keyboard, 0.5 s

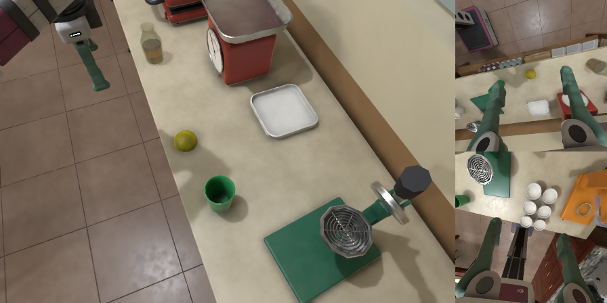R 272 313 -95, 0 100 0, 37 0 -93, 100. L -252 449 440, 2 100 -2, -40 3 92, 100. Camera 765, 2 88 48, 100 -3 0

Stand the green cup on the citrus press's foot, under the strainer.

L> d44 f94 s43 k21 q32 l14
